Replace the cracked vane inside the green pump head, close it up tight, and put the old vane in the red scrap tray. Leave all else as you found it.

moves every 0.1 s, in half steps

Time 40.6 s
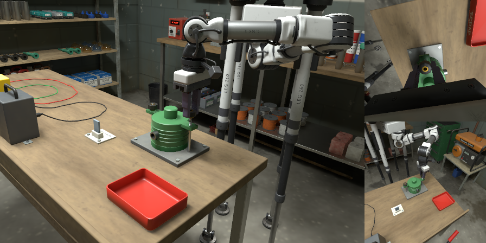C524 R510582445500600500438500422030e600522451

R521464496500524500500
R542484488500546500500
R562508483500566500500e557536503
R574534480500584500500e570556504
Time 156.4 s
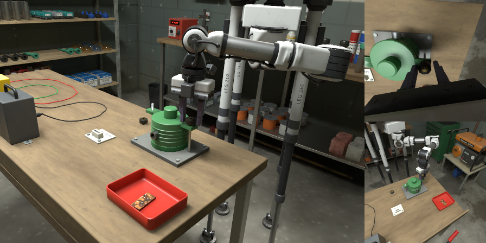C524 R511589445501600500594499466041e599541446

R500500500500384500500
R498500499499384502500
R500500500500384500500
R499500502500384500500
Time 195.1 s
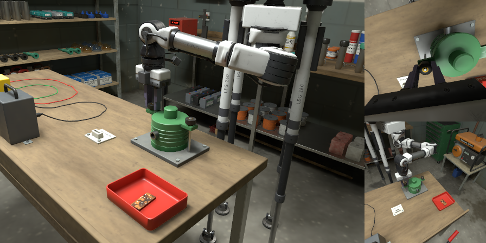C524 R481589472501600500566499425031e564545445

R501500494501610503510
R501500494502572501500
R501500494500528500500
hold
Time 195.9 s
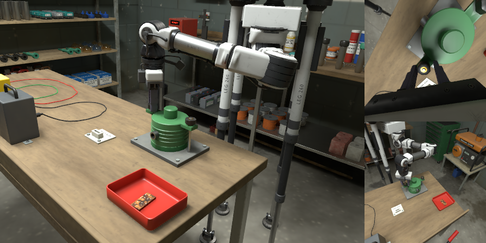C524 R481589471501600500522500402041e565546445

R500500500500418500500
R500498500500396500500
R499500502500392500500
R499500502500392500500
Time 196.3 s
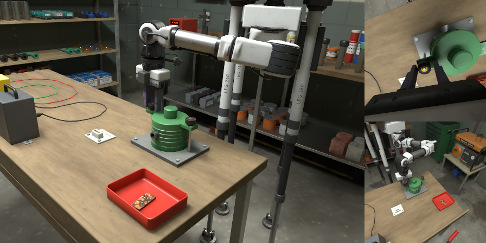C524 R480589471501600500577499436041e566539445

R500500500500392500500
R500500500500392500500
R500500500500392500500
R499500502500392500500
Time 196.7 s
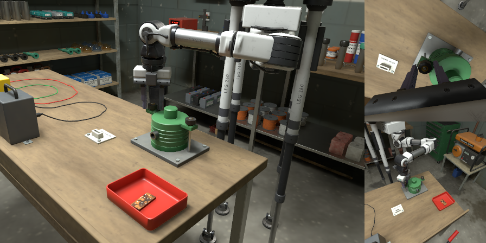C524 R480589471500600500600500507041e566534446

R500500500500392500500
R500500500500392500500e501488503
R500500500500392500500
R500500500500394500500
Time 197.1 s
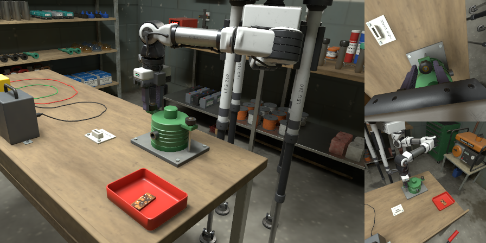C524 R480589471500600500567500574041e567531447

R500500500501394498500
R499500502501392498500
R500500500498392499500
R500500500498392499500
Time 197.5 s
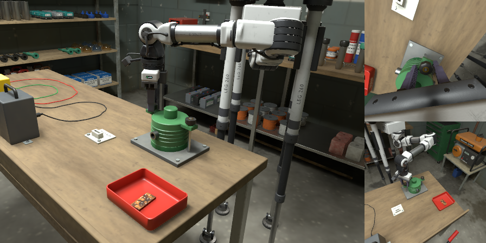C524 R480589471501600500497500600041e567525449

R502500501500392500500e501492503
R499498502500392500500e501504498
R500500500500392500500e501518494
R500500500498392499500
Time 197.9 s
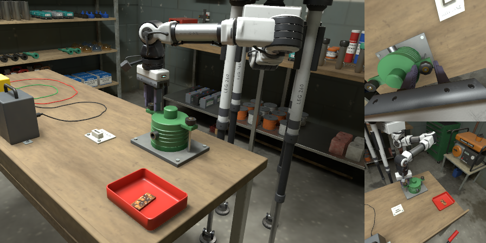C524 R480589471501600500428500570041e567525449

R500500500498398499500
R500500500500434500500
R500500500500474500500
hold
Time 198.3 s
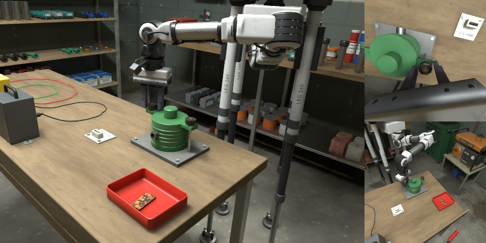C524 R481589471501600500404501528041e567522450

R500500500500500500460
hold
hold
hold
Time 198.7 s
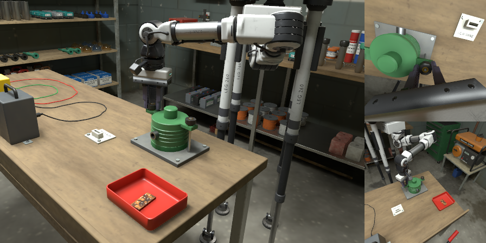C524 R480589471500600500404500528029e567522450

hold
hold
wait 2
R500500500500542500500
R500500500500584500500
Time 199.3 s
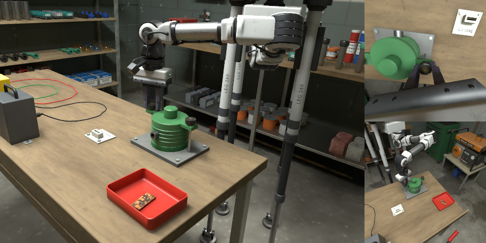C524 R480589471501600500411501545029e567523449

R501500498500604500500
R501500498500604500500
R501500498500604500500
R501500498502604501500
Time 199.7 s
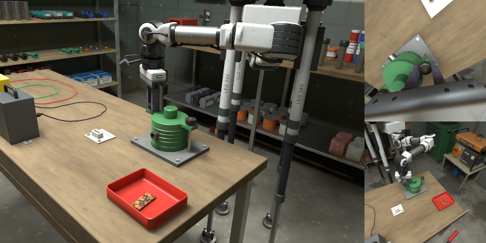C524 R480589471501600500465501594029e566528448

R501500498502604501500
R502500496502604501500
R502500496502604501500
R502500496502606501500
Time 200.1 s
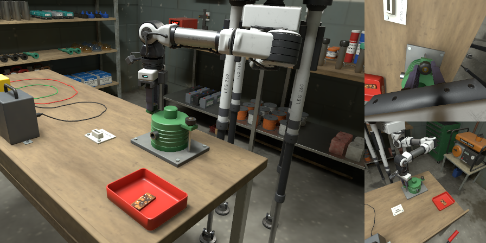C524 R480589472501600499538500593029e566533446

R502500496502606501500e501530494
R502500496502604501500
R502500496502604501500
R502500495502604501500
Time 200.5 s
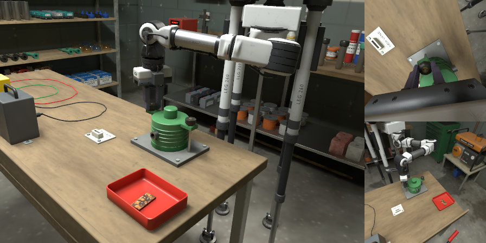C524 R480589472500600499591500542029e566538445

R501500494501604498500
R501500494501604498500
R501500494500606500500
R501500494500602500500
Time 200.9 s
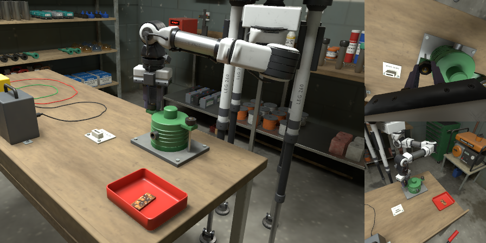C524 R480590472500600500595500470029e565542445

R501500494500582500500
R501500494500562500500
R501500494500552500500
R501500494500550500500
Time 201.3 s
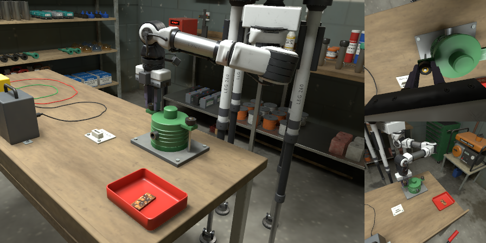C524 R481590472501600501573500432029e565544445

R501500494500550500500
R501500494499546502500
R501500494499530502500
R501500494498514499500
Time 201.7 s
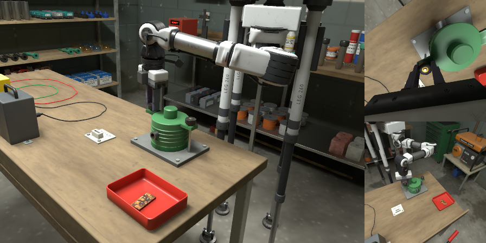C524 R480590472501600501554500416029e565545445

hold
hold
R500500500500500500500
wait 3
R501500498500500500517
hold
hold
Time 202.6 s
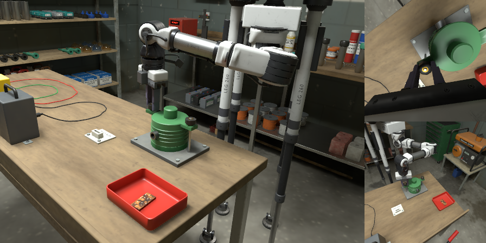C524 R480590472501600501554500416033e565545445

hold
hold
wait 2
R500494500
R500484496499502502500
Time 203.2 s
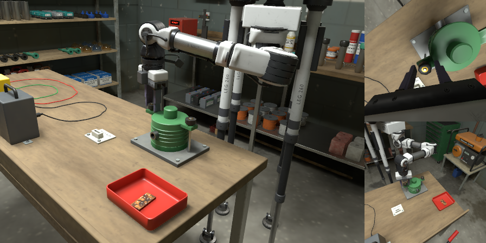C524 R481589472501600501554500416046e565544445

R500468496497504503503e505470502
R501452498495502507510e513446506
R507436505491500516500e533438505
R516428509485500524522
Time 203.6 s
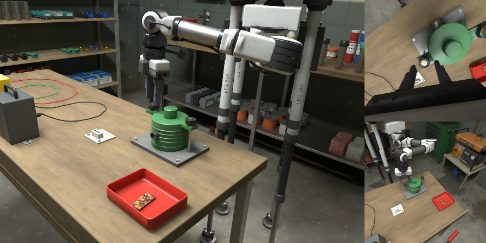C524 R481580471495600497553500415046e568536446

R531432518478500534500
R547440527474500543531
R557452534476500544500
R558464532479500539529
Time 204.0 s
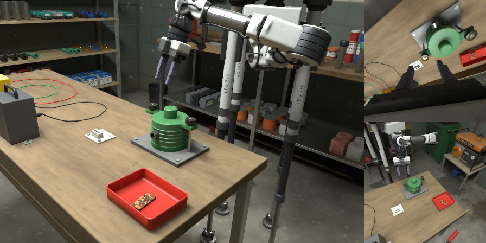C524 R489567477468593481552500415066e586530446

R545476526484500528500
R530486517490500518500
R514494508496500509500
hold
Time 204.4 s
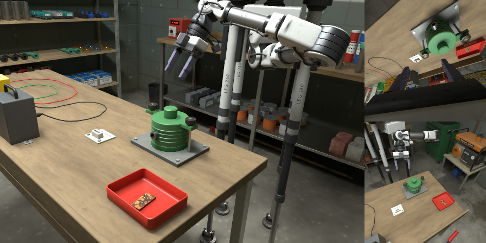C524 R496563481455585473552500415080e596530447

R500500500
hold
hold
hold
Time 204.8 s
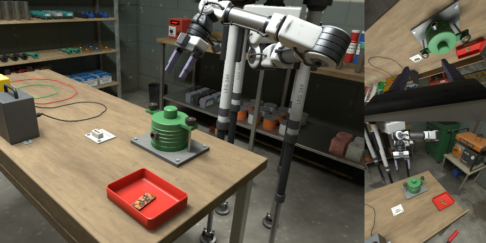C524 R496563481455585473552501415080e596530447

hold
hold
hold
hold
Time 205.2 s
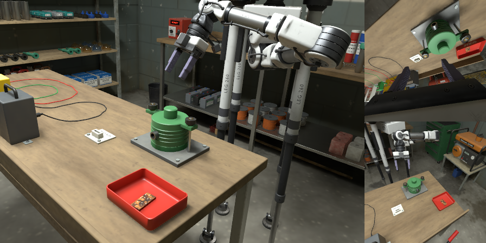C524 R496563481455585473552501415080e596530447

done
